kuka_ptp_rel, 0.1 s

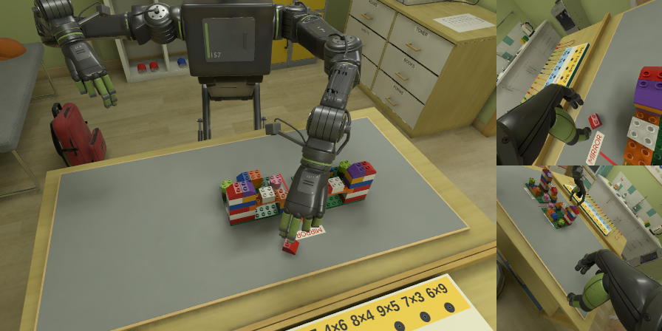R joints 62 85 -30 119 104 -82 1, 373 -330 211, -2 0 -100, 82 58 -1, 48, tips 15 15 124, 24 78 126, 6 78 125, -10 40 66, -22 39 59. L joints 97 16 -100 41 100 -52 0, 715 122 103, 1 0 -100, -91 42 0, 48, tips 15 -15 124, 24 -78 125, 6 -78 125, -10 -41 66, -21 -39 60. Torso joints 308. Base. Camera 1094 -3 673, -70 5 -71, 6 100 1

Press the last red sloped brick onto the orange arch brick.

R: GRIP(48.2)
L: PTP_REL {A1 -1.21, A2 -0.15, A3 0.20, A4 -0.49, A5 -0.34, A6 0.91, A7 -0.44}
L: GRIP(47.6)
